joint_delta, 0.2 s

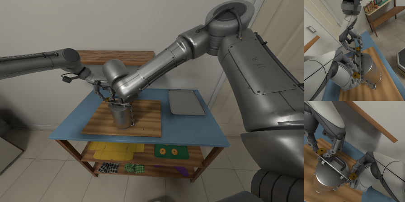R joints 114 40 -100 122 74 -81 127, 590 -5 208, 0 0 -100, 94 -35 -1, 21, tips 15 32 134, 26 69 135, 6 69 136, -10 44 71. L joints 94 58 -81 95 128 -59 -43, 649 117 209, 0 0 -100, 2 100 0, 18, tips 16 -33 134, 25 -67 136, 7 -68 135, -11 -46 60. Torso joints 641. Base. Head -14 38. Camera 140 -20 553, 76 -19 -62, -24 -97 0

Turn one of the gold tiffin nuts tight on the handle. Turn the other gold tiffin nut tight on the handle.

R499499499500498500501484t502514495i499493498m500492497r500500499 L500500500500500500500485t501485496i499508498m500506498r500501501 B500500500
